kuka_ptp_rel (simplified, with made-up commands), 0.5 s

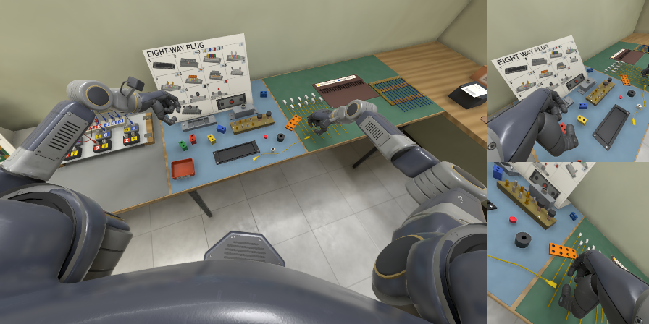R joints 43 66 -87 52 86 -44 -29, 646 -269 53, 0 0 -100, 86 50 0, 8, tips 17 31 106, 18 64 108, 6 43 74, -10 41 66, -22 39 60. L joints 79 71 -82 98 87 -56 23, 506 272 227, -1 -50 -86, -100 1 1, 13, tips 18 -27 107, 18 -67 108, 6 -43 74, -10 -40 66, -22 -39 60. Torso joints 583. Base. Camera 100 7 665, 49 5 -87, 9 -100 0

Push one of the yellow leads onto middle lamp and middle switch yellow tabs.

R: PTP_REL {A1 -0.62, A2 -1.20, A3 -2.54, A4 0.08, A5 -0.09, A6 2.91, A7 1.17}
R: GRIP(7.8)
L: PTP_REL {A1 -0.02, A2 0.06, A3 0.06, A4 0.00, A5 0.05, A6 -0.05, A7 0.04}
L: GRIP(13.0)
